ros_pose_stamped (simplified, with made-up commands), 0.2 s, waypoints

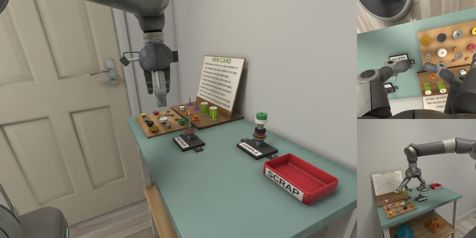R 497 206 122, 0 0 -100, 32 95 0, 33, tips 0 -29 158, 30 125 157, 0 27 161, -30 122 159. Base. Camera 293 -341 300, 40 84 -38, 89 -46 -8
pose: {position: {x: 0.4966, y: 0.2063, z: 0.1216}, orientation: {x: -0.160, y: -0.987, z: 0.000, w: 0.000}}
gripper: {position: 0.0325}
thumb: {thumb_x: 0.0000, thumb_y: -0.0292, thumb_z: 0.1576}
index: {index_x: 0.0303, index_y: 0.1247, index_z: 0.1568}
middle: {middle_x: 0.0000, middle_y: 0.0266, middle_z: 0.1607}
ring: {ring_x: -0.0303, ring_y: 0.1221, ring_z: 0.1593}
base: {forward: 0.0000, left: 0.0000, turn_left: 0.000}

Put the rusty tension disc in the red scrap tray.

pose: {position: {x: 0.5041, y: 0.1931, z: 0.1235}, orientation: {x: -0.329, y: -0.944, z: 0.000, w: 0.000}}
gripper: {position: 0.0326}
thumb: {thumb_x: 0.0000, thumb_y: -0.0296, thumb_z: 0.1577}
index: {index_x: 0.0303, index_y: 0.1244, index_z: 0.1570}
middle: {middle_x: 0.0000, middle_y: 0.0259, middle_z: 0.1606}
ring: {ring_x: -0.0303, ring_y: 0.1251, ring_z: 0.1565}
